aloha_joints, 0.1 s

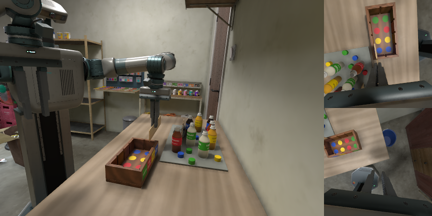R joints 105 44 -83 122 -71 99 -99, 478 -191 1055, 0 0 -100, 0 -100 0, 26. L joints 103 42 -101 111 -82 84 2, 562 206 938, 0 1 -100, -91 -41 0, 3. Torso joints 647. Base. Camera 978 -325 1180, -56 79 -24, 81 59 4
[1.792, 0.734, -1.771, 1.943, -1.439, 1.473, 0.041, 0.02, 1.835, 0.764, -1.440, 2.134, -1.243, 1.728, -1.733, 0.20, 0.647, 0.000, 0.000, 0.000]

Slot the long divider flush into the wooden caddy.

[1.794, 0.568, -1.748, 1.870, -1.408, 1.463, 0.123, 0.00, 1.836, 0.764, -1.439, 2.134, -1.242, 1.728, -1.733, 0.20, 0.646, 0.000, 0.000, 0.000]
